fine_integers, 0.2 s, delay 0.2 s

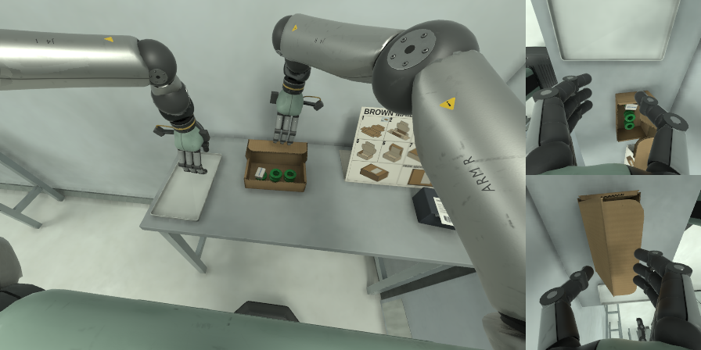R 665 6 228, -6 10 -99, -100 -3 6, 59, tips 0 -39 145, 23 38 147, 0 38 146, -23 38 146. L 545 255 198, 14 0 -99, 99 -7 14, 64, tips 0 42 145, 23 -40 147, 0 -40 146, -23 -40 146. Base. Camera 132 11 664, 62 7 -78, 12 -99 0
66502,565,22843,-22272,21686,1799,5916,0,-3929,14495,2303,3832,14699,0,3757,14643,-2303,3797,14647,54511,25533,19827,22241,20726,1526,6392,0,4156,14494,2303,-3950,14653,0,-4006,14645,-2303,-3968,14635,0,0,0

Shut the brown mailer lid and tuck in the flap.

65558,538,19082,-22298,21701,1798,6006,0,-3945,14501,2303,3848,14627,0,3841,14655,-2303,3831,14651,54532,25549,19812,22246,20730,1534,6377,0,4212,14511,2303,-3985,14656,0,-3980,14647,-2303,-3977,14627,-3,3,2
